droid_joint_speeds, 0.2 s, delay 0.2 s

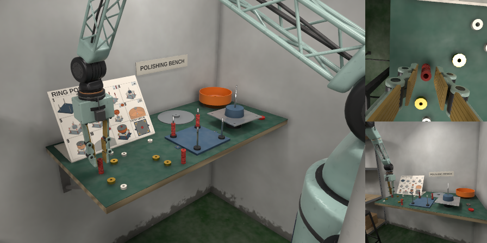R joints -14 55 96 0 30 17, 832 194 66, 0 0 -100, -6 -100 0, 34. Torso joints 227. Base. Camera -85 608 625, 68 -62 -39, -67 -74 1

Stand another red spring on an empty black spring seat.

[0.00, 0.00, -0.01, 0.00, 0.01, 0.00, 0.81, 0.000, 0.000, 0.000, 0.00]
